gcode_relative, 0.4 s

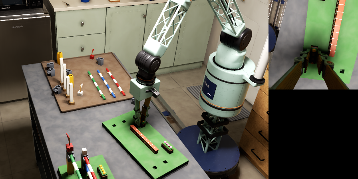R 745 242 49, -1 -1 -100, 98 21 -1, 23. Base. Camera 1380 1344 1122, -38 -72 -58, -91 41 9

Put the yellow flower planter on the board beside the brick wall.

G91 G1 X1.0 Y-0.2 Z0.0 A0.4 B-0.3 C0.0 S37.5
